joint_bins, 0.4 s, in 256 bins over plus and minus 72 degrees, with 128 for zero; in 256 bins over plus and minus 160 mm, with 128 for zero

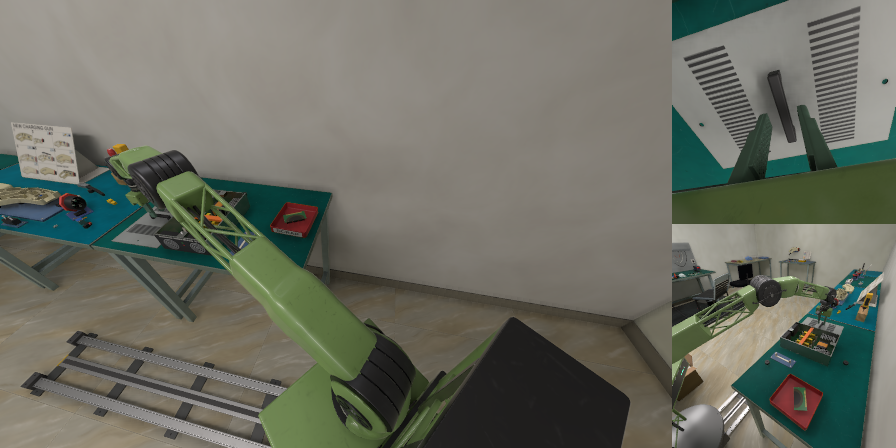R joints -14 66 42 0 72 -26, 1129 272 37, 0 0 -100, -65 76 0, 34. Torso joints 566. Camera 5 142 693, 57 -47 -67, -63 -78 0

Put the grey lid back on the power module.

128 130 129 128 125 128 81 128
